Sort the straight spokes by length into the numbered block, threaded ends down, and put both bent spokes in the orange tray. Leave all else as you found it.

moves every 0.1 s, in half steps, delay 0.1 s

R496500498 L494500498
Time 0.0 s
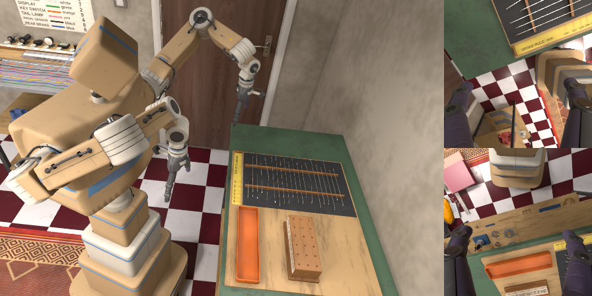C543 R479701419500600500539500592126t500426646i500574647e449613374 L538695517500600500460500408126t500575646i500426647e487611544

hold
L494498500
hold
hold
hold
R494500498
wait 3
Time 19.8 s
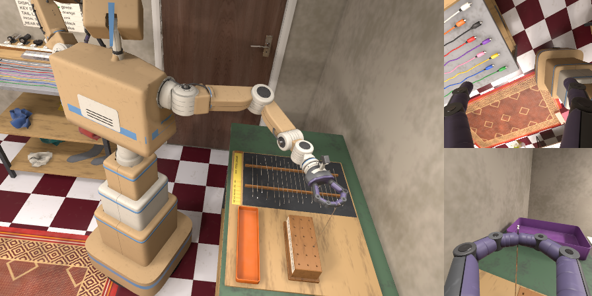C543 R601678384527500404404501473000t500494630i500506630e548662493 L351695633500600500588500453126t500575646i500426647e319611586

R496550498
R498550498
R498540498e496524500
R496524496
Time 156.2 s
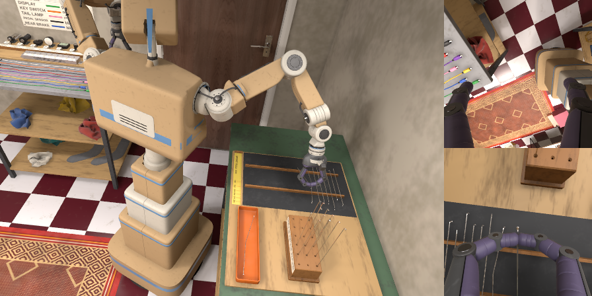C543 R607721442504588452400502497000t500494629i500505630e569624505 L384695631500600500588500453126t500575646i500426647e354611585

R475418454444492498500
R473422452442492496500
R473428450442492496500t500502499
R473436450441492494500
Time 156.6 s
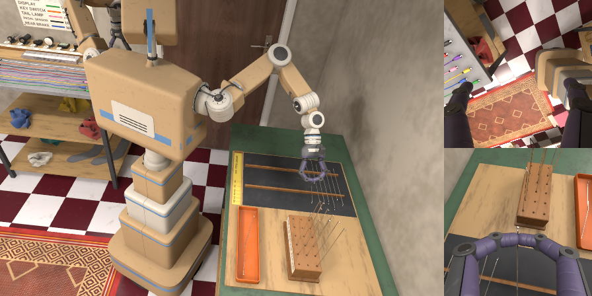C543 R602706433509566425400502491000t500494629i500505630e559633522 L383695631500600500588500453126t500575646i500426647e354611585

R472442446439492492500
R474450444439492492500
R476462441439492492500i500496498e485626521
R478472439439492490500e490636505
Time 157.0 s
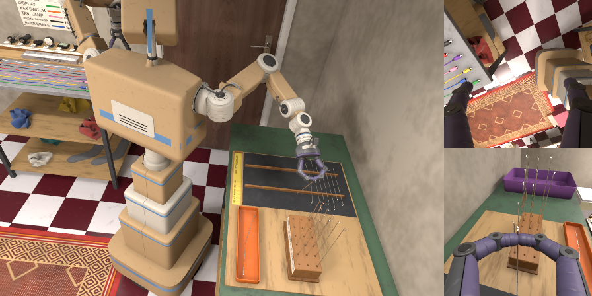C543 R597694422516529406401502484000t500494629i500505630e555654530 L383695631500600500588500453126t500575646i500426647e354611585

R486486445455494491500e497614490
R495494454472496494500e503582482
R498498472
hold
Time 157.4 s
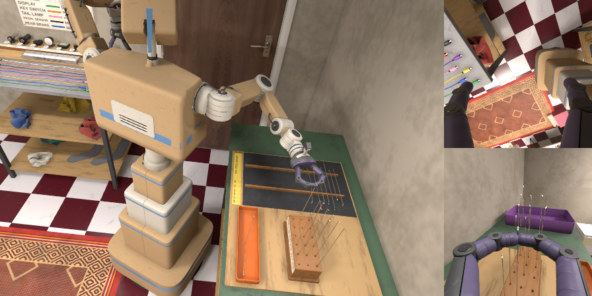C543 R595690412521501402402502479000t500494629i500505630e555672527 L383695631500600500588500453126t500575646i500426647e354611585

hold
hold
R502502498500500500500
R502508498
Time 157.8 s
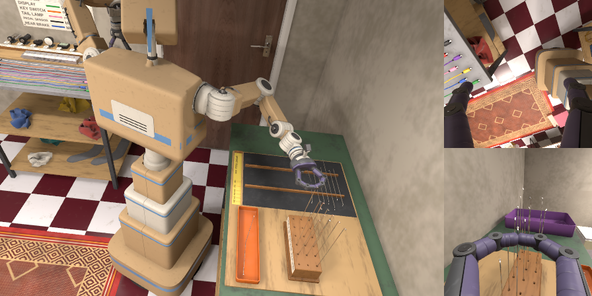C543 R595691412521501402402502479000t500494629i500505630e555672527 L383695631500600500588500453126t500575646i500426647e354611586

R502514498
R500516498
R500520498
R498526498
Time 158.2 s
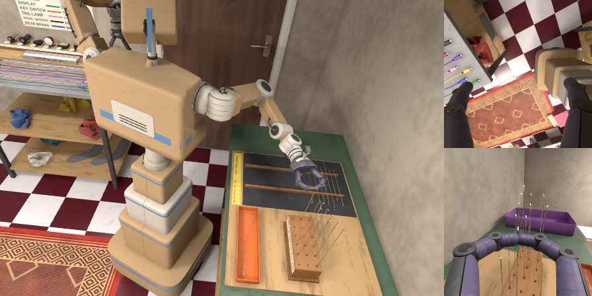C543 R595693412521500402402502479000t500494629i500505630e555675527 L383695631500600500588500453126t500575646i500426647e354611585

R500540498
R500550498
R500550496
R500540496
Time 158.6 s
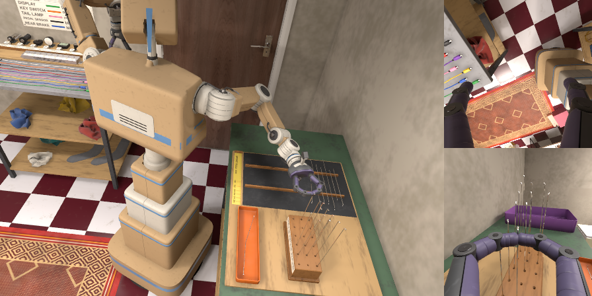C543 R595702412521500402402502479000t500494629i500505630e554681525 L383695631500600500588500453126t500575646i500426647e354611585

R500524498
hold
hold
hold
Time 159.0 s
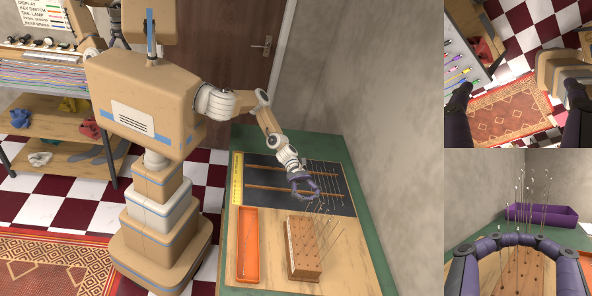C543 R595707412521500402402502479000t500494629i500505630e553683524 L383695631500600500588500453126t500575646i500426647e354611585

hold
hold
hold
R502498498
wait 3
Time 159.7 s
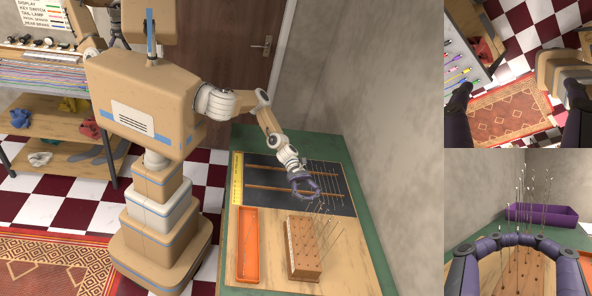C543 R596707412521501402402502479000t500494629i500505630e554683524 L383695631500600500588500453126t500575646i500426647e354611585

Rt500501500i500498499
Rt500499500i500501500
Rt500494500i500506500
Rt500491500i500509500
Rt500494501
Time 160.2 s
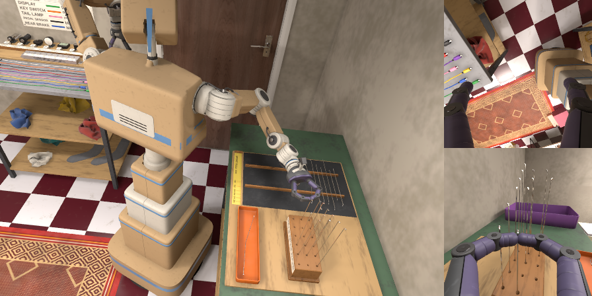C543 R596707412521501402402502479004t500489630i500510630e554683524 L383695631500600500588500453126t500575646i500426647e354611585

Ri500504501
hold
hold
R497492508i500499500
R492484529
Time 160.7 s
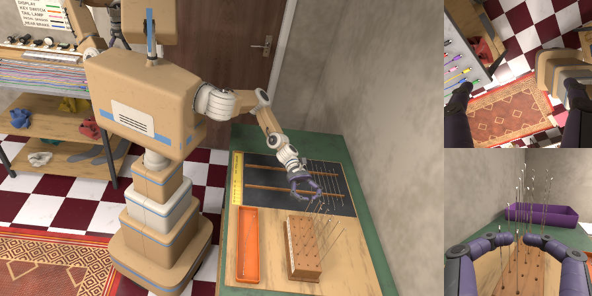C543 R596706412521501402402502479011t500486630i500514631e553682525 L383695631500600500588500453126t500575646i500426647e354611585

R499488550510498499500e482452535
R514506563528498502500e492422535
R526524568544498503500e504400526
R535534578554496504500e507384518
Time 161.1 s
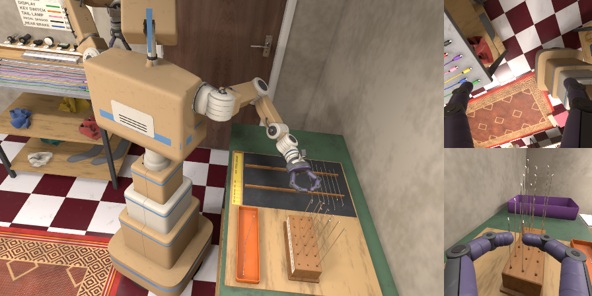C543 R599709427522522405403506479010t500486630i500513631e551668531 L383695631500600500588500453126t500575646i500426647e354611585

R537540582560496504500
R537542582562498504500
R537544580562498502500
R537546580562498502500
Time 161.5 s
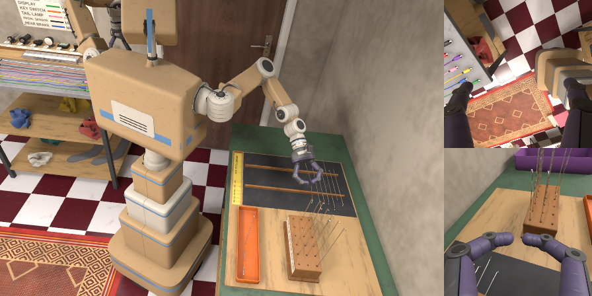C543 R605718443523556420403512480010t500486630i500513631e555646530 L383695631500600500588500453126t500575646i500426647e354611585

R537548580562498502500
R537552580562500500500e542430439
R537554578562500500500e546450435
R537556578562498498500e549464427
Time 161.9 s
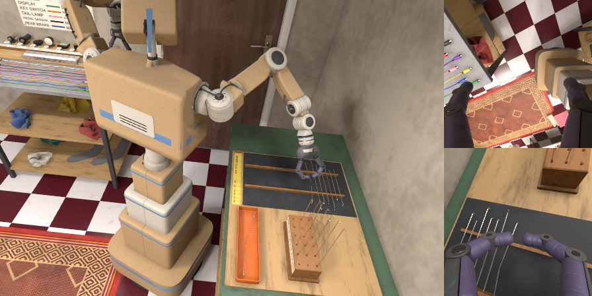C543 R613729461523584451403519486010t500486630i500513631e562632519 L383695631500600500588500453126t500575646i500426647e354611585

R537558574562498498500e551480423
R535562574562498496500
R530554562554498496500
R521542545542500495500
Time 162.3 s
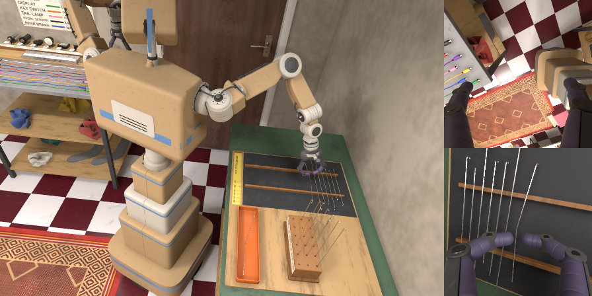C543 R621742477525596489403525494010t500486630i500513631e573631503 L384695631500600500588500453126t500575646i500426647e354611585

R512526527526500496500
R505510510512500497500
hold
hold
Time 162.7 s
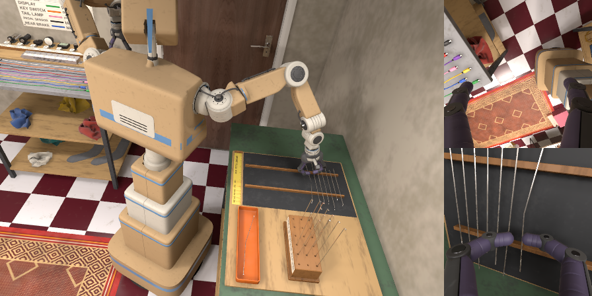C543 R623746481527596500404527497010t500486630i500513631e576633498 L384695631500600500588500453126t500575646i500426647e354611585

hold
hold
R498498498
R496500498
hold
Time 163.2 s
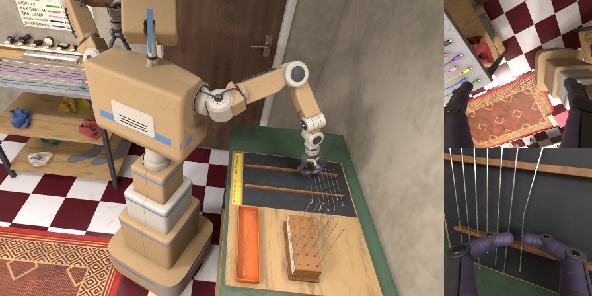C543 R623746481527596500404527497010t500486630i500513631e576633498 L384695631500600500588500453126t500575646i500426647e354611585

hold
hold
R498514498
R498530498502500502500
R500530498
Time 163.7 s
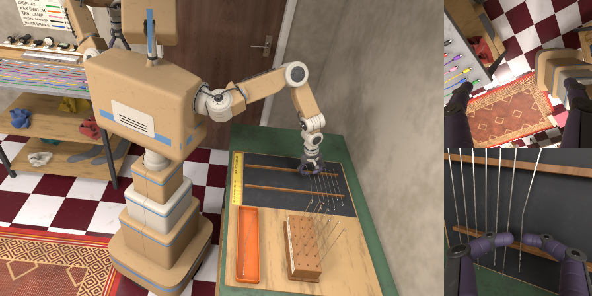C543 R622749481526596501404526497010t500486630i500513631e577636498 L383695631500600500588500453126t500575646i500426647e354611585

R500520500
R498510498
hold
hold
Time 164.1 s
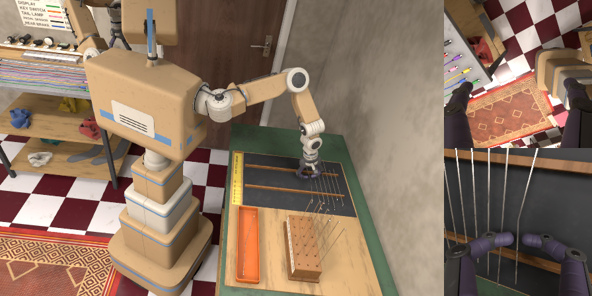C543 R623752481526597501403526498010t500486630i500513631e578639498 L384695631500600500588500453126t500575646i500426647e354611585

Rt500505500i500495500
hold
Rt500505500i500495500
Rt500504500i500495500
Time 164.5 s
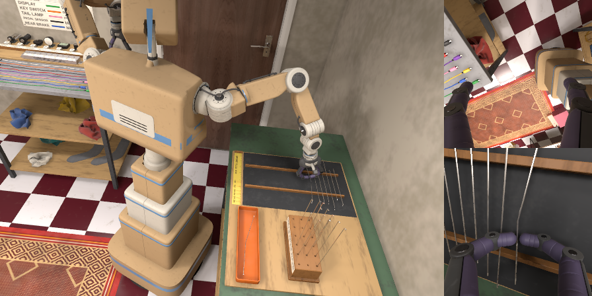C543 R623752481526597501403526498000t500491630i500508631e577639498 L384695631500600500588500453126t500575646i500426647e354611585

Rt500504500i500496500
Rt500500499i500498499
Rt500501497i500495496
R498496498
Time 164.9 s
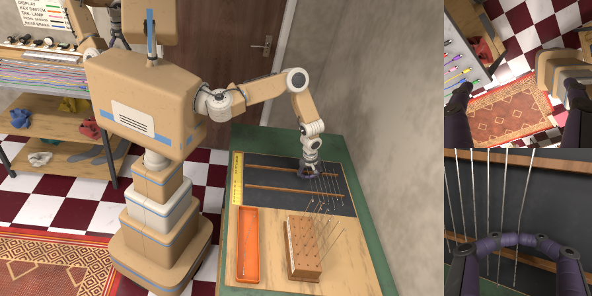C543 R623752481526597501403526498000t500493630i500506630e577639498 L384695631500600500588500453126t500575646i500426647e354611585

R498492498t500503498i500494497
R496482498500498504500t500504498
R494474498501498508500t500505498i500494497
R492470499499500510500i500493496
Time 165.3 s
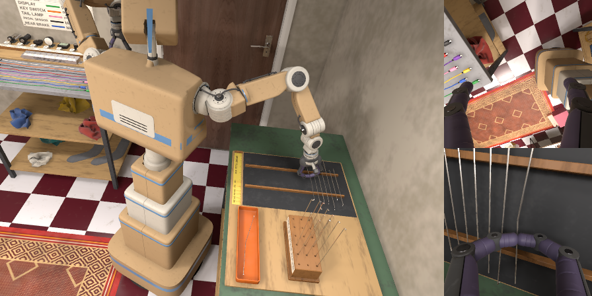C543 R622750481523597501403524497000t500493629i500505630e577637497 L384695631500600500588500453126t500575646i500426647e354611585

R492472499499500510500t500503498i500495497
R494482498499500508500t500502499i500496498
R496492498500500504500
hold
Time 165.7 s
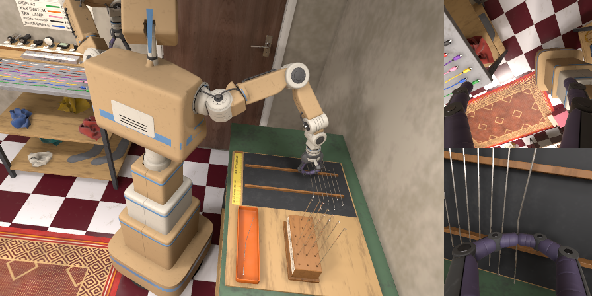C543 R621746481518598501402518497000t500493629i500505630e576634497 L384695631500600500588500453126t500575646i500426647e354611585

hold
R477492485500502502500
R454486471500504504500t500503499
R429480455500506504500
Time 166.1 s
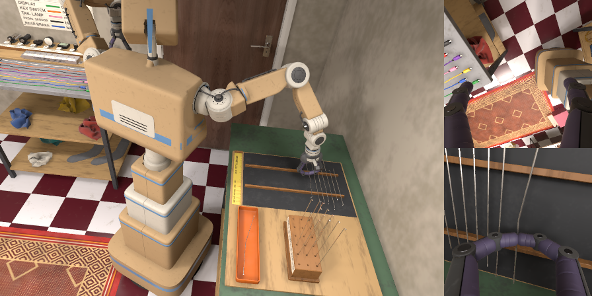C543 R616745478517599501401517498000t500493629i500505630e576632497 L384695631500600500588500453126t500575646i500426647e354611585

R416478441500506506500i500495497
R407478432501506508500
R409480428501506508500
R411484424501506508500
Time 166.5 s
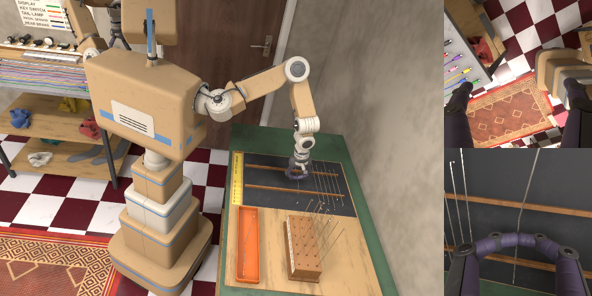C543 R596741463513599500401513503000t500494630i500505631e575627493 L383695631500600500588500453126t500575646i500426647e354611585

R415486419501506508500
R416488413501506510500
R420490413499504508500
R422492413499504508500
